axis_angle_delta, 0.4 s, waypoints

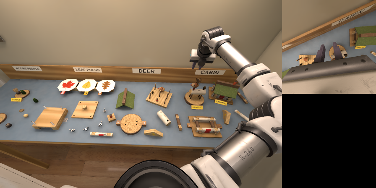R 910 -115 204, 41 -3 -91, 6 -100 6, 26. Base. Camera 246 24 601, 66 20 -73, 29 -96 0

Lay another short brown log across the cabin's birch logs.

position: 0.0 -0.1 0.0
base: -0.4 -2.7 -1.0
